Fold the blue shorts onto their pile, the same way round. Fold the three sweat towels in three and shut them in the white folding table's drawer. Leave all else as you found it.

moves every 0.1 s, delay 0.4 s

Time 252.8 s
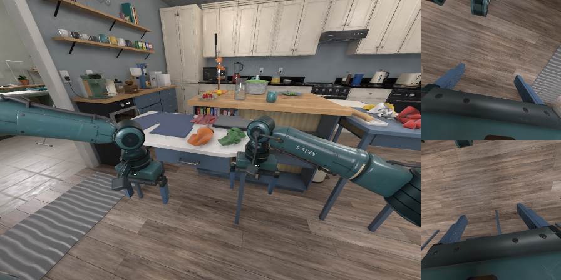C527 R530590336500600500402500519110e589548291 L447591327500600500402500518110e390506288 E511527

hold
R500499500 L500499500
R500495500e500495500 L500495500e500495500
R500490500e500490500 L500490500e500490500
R500485500e500485500 L500485500e500485500
R500482500e500482500 L500482500e500482500
R500477500e500478500 L500478500e500479499
R500474500e500477500 L500475500e500478498
R500476500e500478500 L500476500e500479499
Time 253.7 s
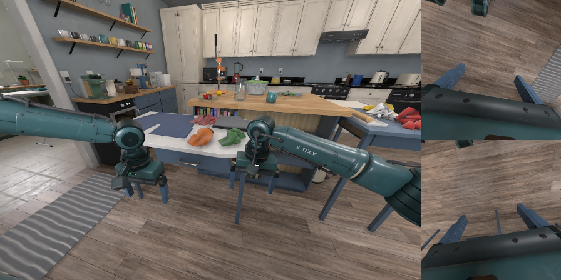C527 R530590336500600500402500519110e589548291 L447590327500600500402500518110e390506287 E511527

R500479500e500480500 L500479500e500480500
R500481500e500480500 L500480500e500480500
R500481500e500481500 L500481500e500480500
R500480500e500480500 L500480500e500480500
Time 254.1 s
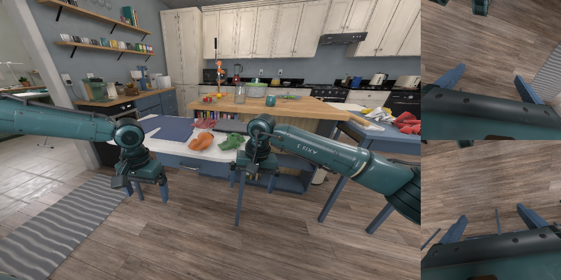C527 R530588336500600500402500519110e588546291 L447589327500600500402500518110e390505287 E511527

R500480500e500480500 L500480500e500480500
R500481500e500480500 L500480500e500480500
R500481500e500480500 L500481500e500480501
R500479500e500479500 L500480500e500479500
